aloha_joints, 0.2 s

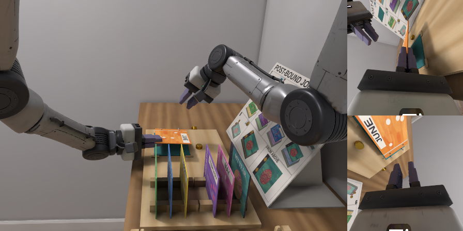R joints 5 -2 -17 95 25 -71 21, 472 -23 168, 34 54 -77, 0 82 57, 18. L joints 17 24 -61 57 -21 50 138, 402 69 68, 25 -97 -7, -16 3 -99, 2. Torso joints 663. Base. Camera -344 84 452, 92 -8 -38, -7 -100 3
[0.297, 0.413, -1.060, 0.998, -0.364, 0.877, 2.411, 0.02, 0.084, -0.041, -0.290, 1.666, 0.443, -1.237, 0.368, 0.19, 0.663, 0.000, 0.000, 0.000]

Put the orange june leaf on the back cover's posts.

[0.338, 0.387, -1.061, 0.942, -0.359, 0.884, 2.431, 0.00, 0.013, -0.021, -0.318, 1.777, 0.371, -1.286, 0.405, 0.19, 0.663, 0.000, 0.000, 0.000]
